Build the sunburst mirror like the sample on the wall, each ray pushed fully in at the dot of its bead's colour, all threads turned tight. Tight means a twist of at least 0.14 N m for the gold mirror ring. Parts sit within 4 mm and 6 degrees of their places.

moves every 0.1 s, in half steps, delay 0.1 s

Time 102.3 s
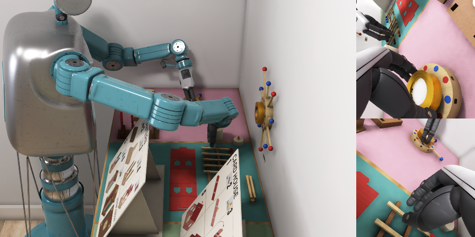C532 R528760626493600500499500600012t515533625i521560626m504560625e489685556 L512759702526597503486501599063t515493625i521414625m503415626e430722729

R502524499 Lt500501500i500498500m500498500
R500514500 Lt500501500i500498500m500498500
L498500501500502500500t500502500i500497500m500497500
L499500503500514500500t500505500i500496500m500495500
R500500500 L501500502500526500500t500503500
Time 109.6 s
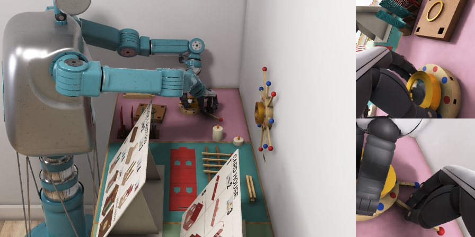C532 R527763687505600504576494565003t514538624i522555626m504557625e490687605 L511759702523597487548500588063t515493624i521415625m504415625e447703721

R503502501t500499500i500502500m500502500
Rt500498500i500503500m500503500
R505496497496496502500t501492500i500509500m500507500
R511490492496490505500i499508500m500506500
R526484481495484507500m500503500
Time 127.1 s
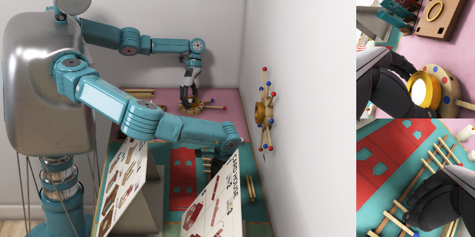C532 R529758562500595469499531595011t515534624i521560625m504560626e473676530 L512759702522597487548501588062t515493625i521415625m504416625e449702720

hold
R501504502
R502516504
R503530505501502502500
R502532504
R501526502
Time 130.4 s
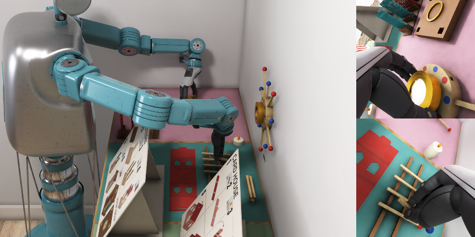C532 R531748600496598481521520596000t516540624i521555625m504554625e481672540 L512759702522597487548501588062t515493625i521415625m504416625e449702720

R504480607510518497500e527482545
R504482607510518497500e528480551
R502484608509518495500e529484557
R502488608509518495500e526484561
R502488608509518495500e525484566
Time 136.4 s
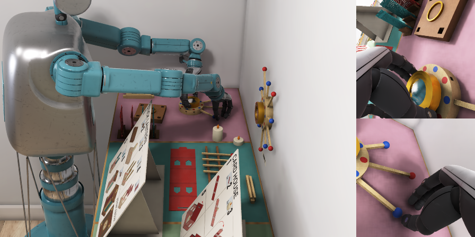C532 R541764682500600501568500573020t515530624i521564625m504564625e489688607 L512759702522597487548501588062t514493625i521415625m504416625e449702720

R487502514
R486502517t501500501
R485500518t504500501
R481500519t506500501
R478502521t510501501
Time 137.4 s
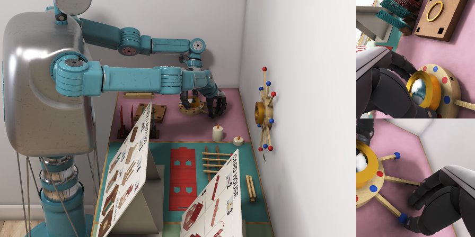C532 R535764687501600500568500573021t510528624i521564625m504564625e488687610 L512759702521597487548501588062t515493625i521415625m504416625e449702721

Rt516503500
Rt517504500
R491502512t511505500i500499500m500497500
R504502500t506505500i500497500m500496500 L500514500
R518498488t505504500i500497500 L500508500
R524482482t503503499i501500500m500499500e508484489 L500502500500500500500
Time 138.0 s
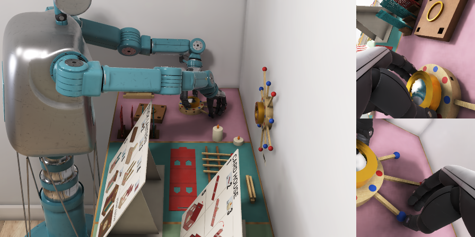C532 R537764686500600501568500574015t515532625i521562625m504561625e489688609 L512759702522597487548501588062t515493625i521415625m504416625e448702721

R521460480t501509498i500497499m500498499 L501496502
R506436474499496498500t501515495i500492497m500495498 L500484500500496500500
R493426463496490497500t500499500i500500501m500499500 L500476500500492500500
R482438437495482496500t500498501i500502501 L499482498500484500500
R471458413494476497500t499491503i500503502m500503501 L499490498500474500500
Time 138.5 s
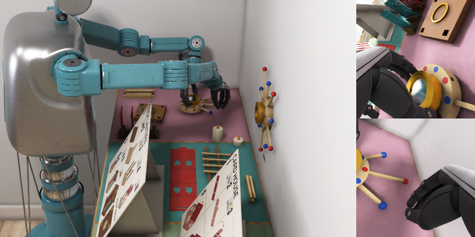C532 R538749676502600499562499578007t516538623i521560625m504559625e494675595 L512755703522597488542501591062t515493625i522415625m504416625e446705724

R468472399495472498500e510458392 L498498496500468500500
R469478396493470499500 L498498496500466500500
R470486395493468504500 L498498496498466501500
R475492395493468508500 L499500498497466499500
R481500394494468510500 L499500498499468498500
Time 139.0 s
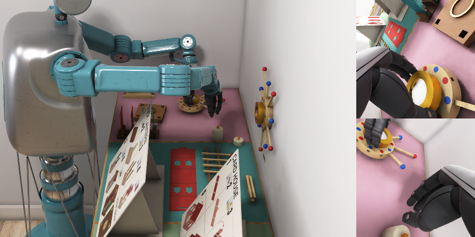C532 R530743649503600494539504592012t515533624i521560626m504561625e493668567 L512755702524597495513502599062t515493625i522415625m504416625e437715729

R485508397492466511500 L499500498500470500500
R493520404493466513500 L499498498500474500500t503478498
R501530415493468513500 L499500498500480500500
R506536428495470512500e492528481 L501506497500484500500
R507536442496474509500 L500514500500488500500
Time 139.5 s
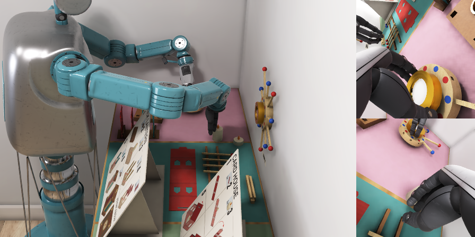C532 R528748625495599489510511599012t515533624i521560626m504561625e489675553 L511756702525597501490501600062t516493625i522415625m504416625e432720730

R507538455495480507500 L500518500
R506538469496486505500 L500516500
R503534485 L500510500
R501526493498498501500
R501514497 Lt500478498i499515499
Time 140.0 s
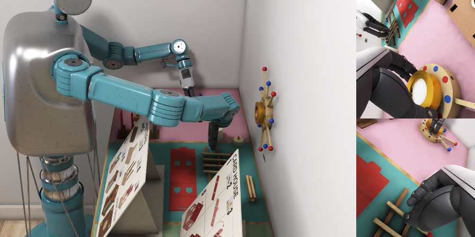C532 R529757617493599486498514599012t515533624i521560626m504561625e488681554 L511759702525597502488502599062t516493625i522415625m504416625e431721729

R500506500
L500500500
hold
hold
hold
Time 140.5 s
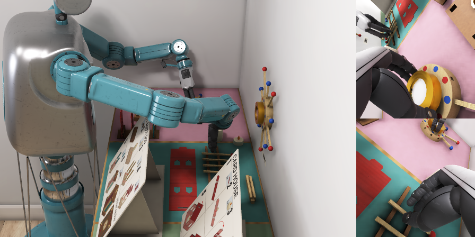C532 R529758617493599486498514599012t515533624i521560626m504561625e488681554 L511759702525597502488501599062t515492625i521415625m504416625e431721729

hold
R498498501
hold
hold
hold
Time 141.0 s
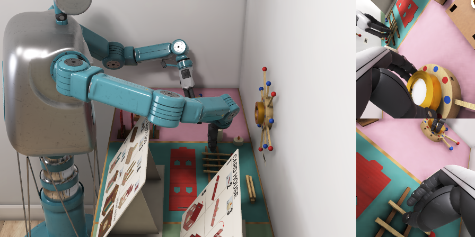C532 R528757617493599486498514599012t515533624i521560626m504561625e488681554 L511759702525597502488501599062t515492625i521415625m504416625e431721729

hold
hold
hold
hold
hold
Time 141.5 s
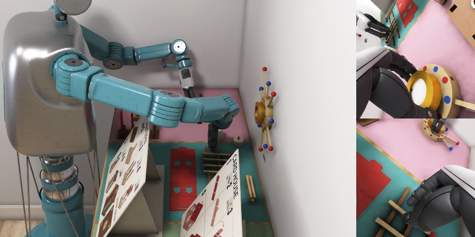C532 R528757617493599486498514599012t515533624i521560626m504561625e488681554 L511759702525597502488501599062t515492625i521415625m504416625e431721729

hold
hold
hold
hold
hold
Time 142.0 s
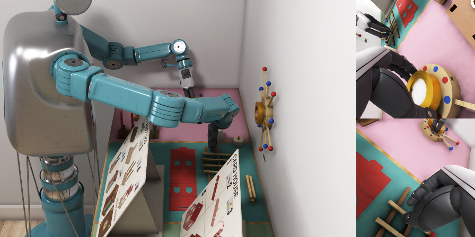C532 R528757617493599486498514599012t515533624i521560626m504561625e488681554 L511759702525597502488501599062t515492625i521415625m504416625e431721729

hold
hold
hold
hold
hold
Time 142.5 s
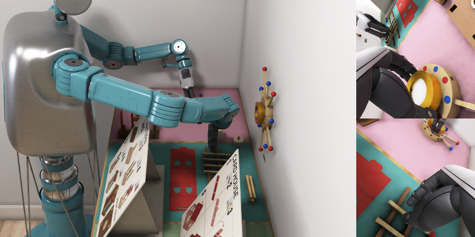C532 R528757617493599486498514599012t515533624i521560626m504561625e488681554 L511759702525597502488501599062t515492625i521415625m504416625e431721729

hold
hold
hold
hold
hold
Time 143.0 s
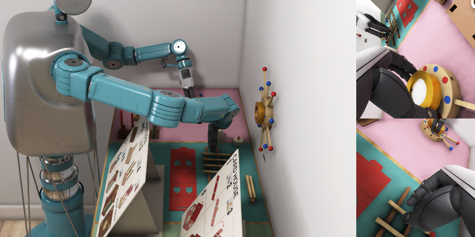C532 R528757617493599486498514599012t515533624i521560626m504561625e488681554 L511759702525597502488501599062t515492625i521415625m504416625e431721729

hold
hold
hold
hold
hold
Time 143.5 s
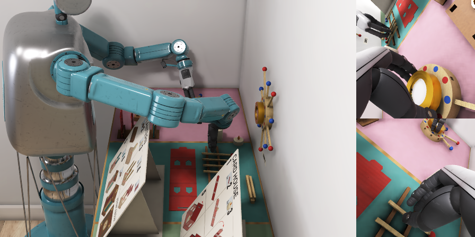C532 R528757617493599486498514599012t515533624i521560626m504561625e488681554 L511759702525597502488501599062t515492625i521415625m504416625e431721729

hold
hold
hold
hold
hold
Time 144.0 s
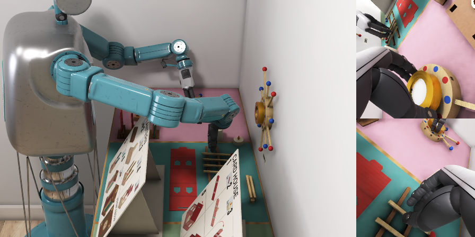C532 R528757617493599486498514599012t515533624i521560626m504561625e488681554 L511759702525597502488501599062t515492625i521415625m504416625e431721729

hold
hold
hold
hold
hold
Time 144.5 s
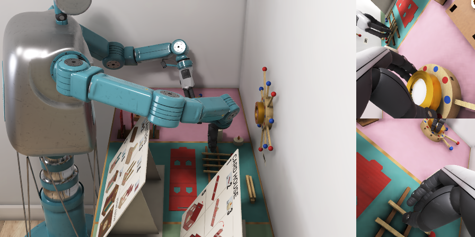C532 R528757617493599486498514599012t515533624i521560626m504561625e488681554 L511759702525597502488501599062t515492625i521415625m504416625e431721729

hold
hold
R503510501502498499500 Lt501485499i499511499m501505499
R503522501 L501498502t500496500i500503500m500502500
R502526499 Lt500501500i500499500m500499500
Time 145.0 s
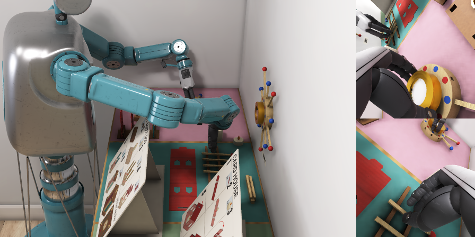C532 R529759618493599486498513599012t515533624i521560626m504561625e488682554 L511759702525597502488501599063t515493625i521415625m504415625e431721729

R500524500 Lt500501500i500499500m500499500
R500518500 Lt500501500i500498500m500498500
R500514500 L500500500500502500500t500502500i500498500m500497500
L500500500500514500500t500505500i500495500m500494500
L498500501500526500500t500504500
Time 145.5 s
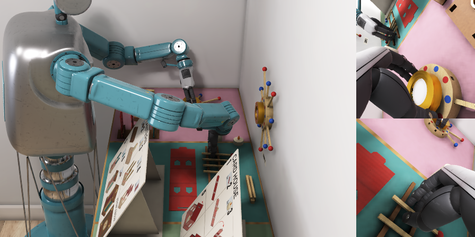C532 R529764617493599486498513599012t515533624i521560626m504561625e488685556 L512759702525597501492501600070t515497625i522411625m504411626e432720729

R500500500 L500500500500532500500t500502500
L500500500502532499500m500499500
L501500502502534499500
L499500503500534500500
L499500503500532500500
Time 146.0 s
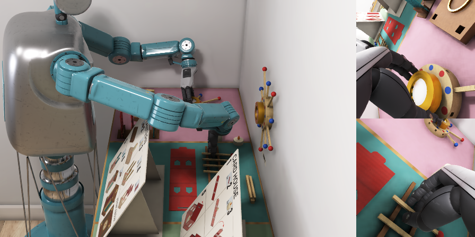C532 R529764617493599486498514599012t515533624i521560626m504561625e488685555 L512759702525597493522501597076t515499625i522408625m504408626e439713727

L500500500502532499500
L500500500502534499500
L501500502502532499500
L501500502502520499500
hold
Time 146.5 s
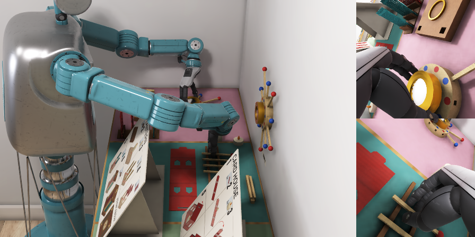C532 R529764617493599486498514599012t515533624i521560626m504561625e488685555 L512759702523597488548500588076t515499625i522408625m504408626e447704722

hold
hold
Rt500506500i500495500m500495500 Lt500496500i500505500m500505500
L501500502499498503500
Rt500506500i500494500m500495500 Lt500496500i500505500m500505500
Rt500505500i500494500m500495500 L502498499500500500500t500496500i500505500m500505500
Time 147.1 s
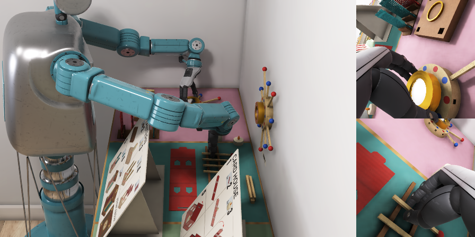C532 R529764617493599486498513599004t515538625i521556626m504556625e488685555 L511759702522597488547500588068t515495625i522412625m504412626e447703721

Rt500502499i500498499m500499500 Lt500496500i499500500m500505500
R500498500t501510496i500494497m500498498 Lt499500500i499501500m500500499
R500484500t502518493i499490495m500496497 Lt500492500i499506500m500502499
R501468502t503522491i499487494m501494497 Lt500484499i500512500m500505499
R503448514502506499500e504468495 Lt501478498i500515499m500507499
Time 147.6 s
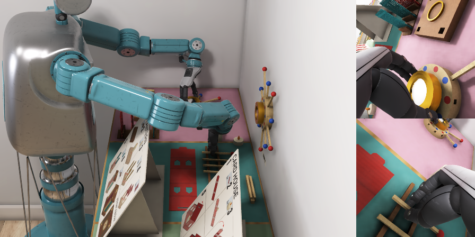C532 R529761618494599486498513599001t515540624i521555625m504556625e488683555 L512759702522597488547500588064t515493625i521414625m504414625e447703721

R507436530504512498500t502520492i499486494m501493497e504462498 L500500500
R513436552507522496500e507464508 L500504500t501478498i499516499m501509499
R518444570509530495500 L500506500
R516456580508532493500 L500510500
R515466585508534493500 L500512500i500515499m500508499
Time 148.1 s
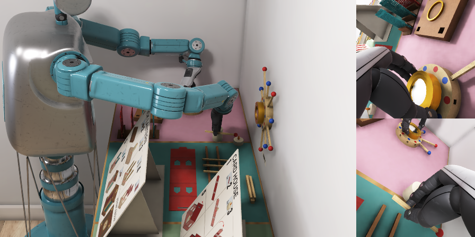C532 R533745632495600493519508598000t515540624i522554625m505556625e491674558 L512759702522597488547500588063t515493624i521415625m504415625e447703721

R511480592508536493500 L500516500
R507494596508536493500e516470567 L500518500
R505506600508534493500e514470579
R500516600509532495500e509478588
R496526598509530495500
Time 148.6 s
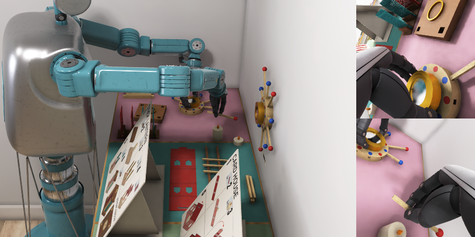C532 R534744658500600501548500587000t515540624i522554625m505556625e495668577 L512759702522597487547501588063t515493624i521415625m504415625e448703721

R492534593507526496500
R492540586507524496500
R492540577507520496500
R491540562504516495500e491552550
R491544546503512496500e491556537
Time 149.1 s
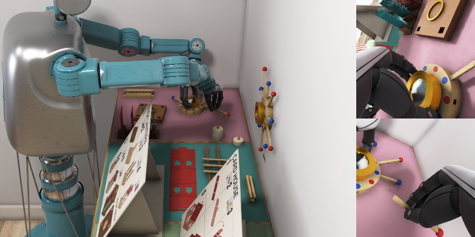C532 R532754680504600506564493576000t515540624i522554625m505556625e493675597 L512759702522597487547501588063t515493624i521415625m504415625e448702721

R492544532502508499500t503520492i498487495
R493540520502504499500
R494530510
R496522505
R501512502
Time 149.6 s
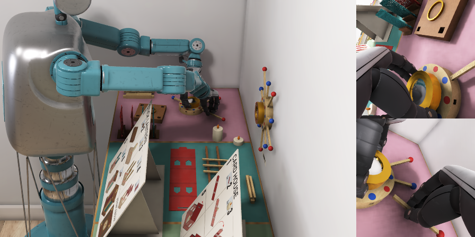C532 R530762685506600506567492574000t515540624i520555626m505555625e492684602 L512759702522597487547501588063t515493624i521415625m504415625e448703721

hold
R503502501
Lt500478498
hold
R499502503497500504500
R496502505497502506500
R497502506
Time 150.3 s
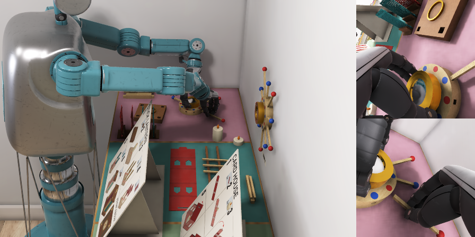C532 R529763685504600506567493574000t515540624i520555626m505555625e491684603 L512759702522597487547501588063t515493624i521415625m504415625e448703721

R497502506
R496502505
R496502505
R497502506
R497502506
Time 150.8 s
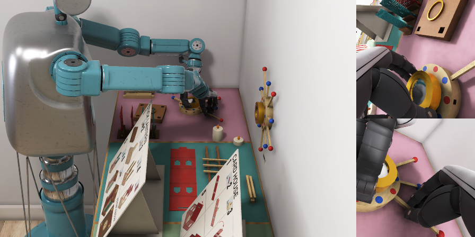C532 R528763687503600505568494573000t515540624i520555626m505555625e491684604 L512759702522597487547501588063t515493624i521415625m504415625e448703721

R497502504
R496500505
hold
hold
hold
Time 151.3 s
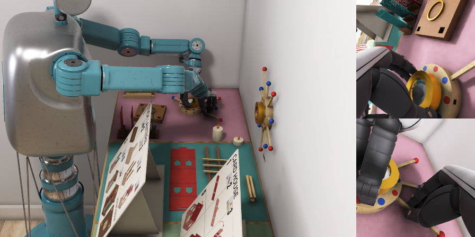C532 R527763687503600505568494573000t515540624i520555626m505555625e491684604 L512759702522597487547501588063t515493624i521415625m504415625e448703721

R499502503t502510496i500493497m500496498
R503502501t501500500i500499500m500499500
Rt500499500i500501500m500501500
Rt500499500i500502500m500502500
Rt500499500i500502500m500503500
R504500498498500501500t500498500i500503500m500503500
R513488491495502503500t500492500i500508500m500507500
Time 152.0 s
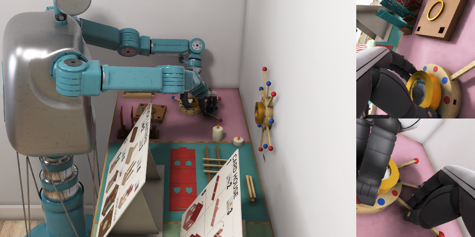C532 R527763687503600505568494573006t515537624i520558626m505558625e491684604 L512759702522597487547501588063t515493624i521415625m504415625e448703721

R528478480491502505500i501507500e504490491
R547482465494500506500
R563492452497500504500i501501500
R566498450498500501500t501499500
R560504456
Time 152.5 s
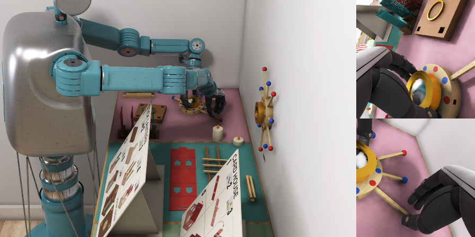C532 R538759678500600500568500573020t514530624i521565626m505564625e492684600 L512759702522597487547501588063t515493624i521415625m504415625e448703721

R549512473
R540520490m499500500
R527524503
R515520507
R507512505
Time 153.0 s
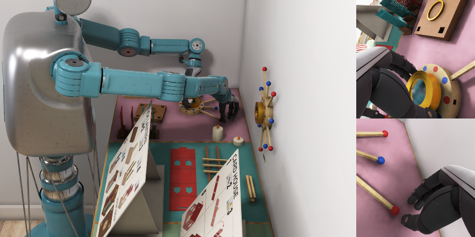C532 R548763674499600500568500573020t515529624i521564626m504564625e490690603 L512759702522597487547501588063t515493624i521415625m504415625e448703721

hold
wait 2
R503502501
hold
R497504504
R492504507
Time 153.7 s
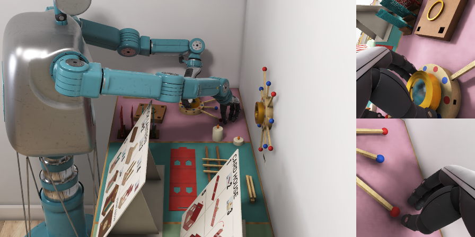C532 R548764674500600500568500573020t515529624i521564626m504564625e490691604 L512759702522597487547501588063t515493624i521415625m504415625e448703721

R490502510
R491500512
R490502515
R486502517
R485502518
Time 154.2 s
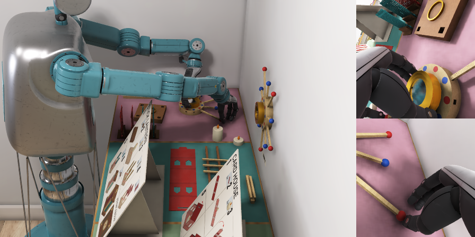C532 R546764677500600500568500573021t512529624i521564626m504564625e490690605 L512759702522597487547501588063t515493624i521415625m504415625e448703721

R483502519t505501500 L500518500
R480502522t507501500
R480500522t509501500
R480500522t510502500e498490513
R482502521t511502500
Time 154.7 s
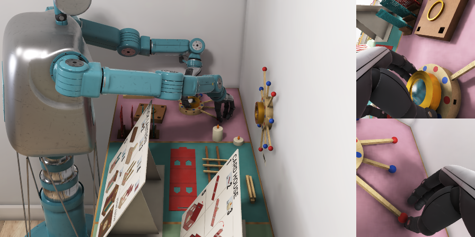C532 R542764680500600500568500573021t510529624i521564626m504564625e489689606 L512759702522597487547501588063t515493624i521415625m504415625e448703721

R486502517t511502500
Rt513502500
Rt514502500
Rt515502500
R492502511t511504501i500496500m500497500
R506502499t507503500i500497499m500499500 L500512500
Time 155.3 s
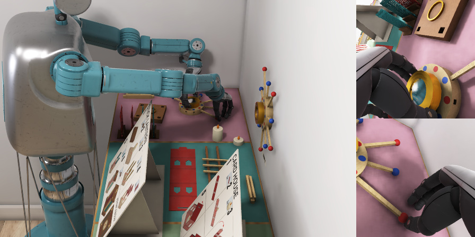C532 R542764680501600499568500573021t510529624i521564626m504564625e489688606 L512759702522597487547501588063t515493624i521415625m504415625e448702721

R520498487t506510498i500493498m501497499 L500506500
R524480482t505517495i499489496m501494498 L500500500500500500500
R521458480t503520493i499487495m500493497 L500494500498498501500
R505436472497498499500i499491497m500495498 L500484500498496501500
R493424458496494500500t499490504i501507503m500503502e524436439 L500476500500492500500
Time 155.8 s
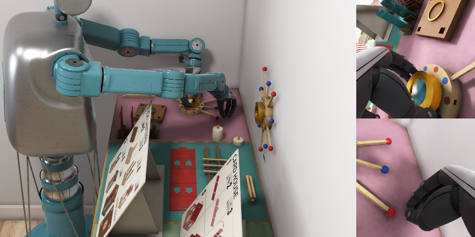C532 R546758676500600500568500573000t516544620i520553623m504557623e492684600 L512758702522597487546501589063t515493624i522415625m504415625e447703722

R481434433491488500500t500491503i501505502m500504502e521436418 L499482498500484500500
R472456411488482500500t500490503i501506502m500504502e514444405 L497492499500474500500
R467468402486480499500m500501501 L499496498500468500500t502477498i499515499
R467468397487480500500 L499496498500464500500
R470476395487480500500 L496498497500464500500
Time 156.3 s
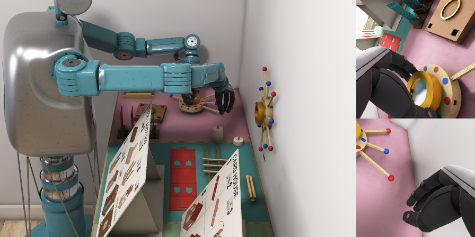C532 R540743656502600491558506581011t515534624i521560625m504560625e494669576 L512755702524597492527501596063t515493624i522415625m504415625e440712727

R476484393486480503500 L498500496500466500500
R479496391487480505500e481484419 L499500498500468500500
R482504391487480505500e477494421 L499498498499470498500
R488512390487482505500e477506428 L500498500499474498500
R491520391486482508500e473510435 L500502500500478500500
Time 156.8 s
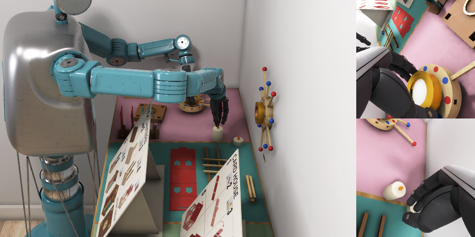C532 R533741627503598480542517589012t516534624i521561625m504560625e489667553 L511755702525597500497501600063t516493625i521415625m504415625e432720730

R493520392489482508500e473508442 L502506499500484500500
R493522392489482508500 L499512498500490500500
R495524391489482508500 L497518499500494500500
R495522391489480508500 L500516500
R495520391490480508500
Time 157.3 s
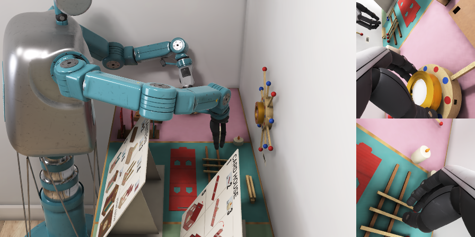C532 R531746597500596470525529592012t516534624i521561625m504560625e481670539 L511758702525597503485501599063t516493625i521415625m504415625e430722730

R496518393490482508500e475508466
R497520394489482506500e477506471
R498518401489482506500e480506477 L500500500
R497516411492484507500e483506482
R496514422494486506500
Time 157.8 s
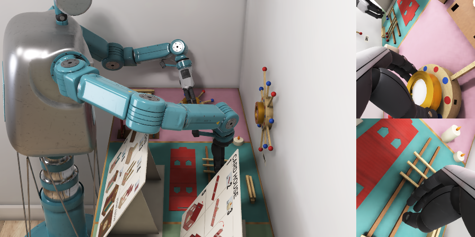C532 R530751569500593463507537593012t516534624i521561625m504560625e474672531 L511758702526597503486501599063t516493625i521415625m504415625e430722730

R498518437493488504500
R498524455495492503500
R500526475496496502500
R500526488
R501516497
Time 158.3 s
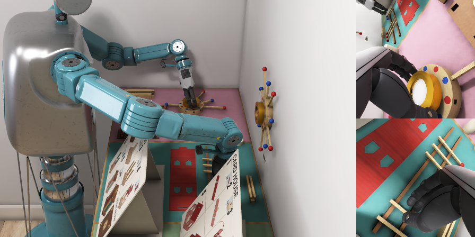C532 R529757557500591459499541591012t516534624i521561625m504560625e473675530 L511758702525597503486501599063t516493625i521415625m504415625e430722729

hold
hold
R497514499 L500500500t500483499i499511499m500506499
R495526496500498500500 L501500502t500494500i500504500m500502500
R497528495 Lt500501500i500499500m500499500
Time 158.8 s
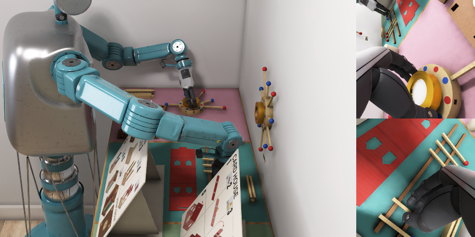C532 R529760556500591459499541591012t516534624i521561625m504560625e474676530 L511759702526597503486501599063t516493624i521415625m504415625e430722729

R499522498 Lt500501500i500499500m500499500
Lt500502500i500498500m500498500
R500504500 L500500500500502500500t500502500i500498500m500498500
L500500500500514500500t500505500i500495500m500495500
L500500500500528500500t500503500
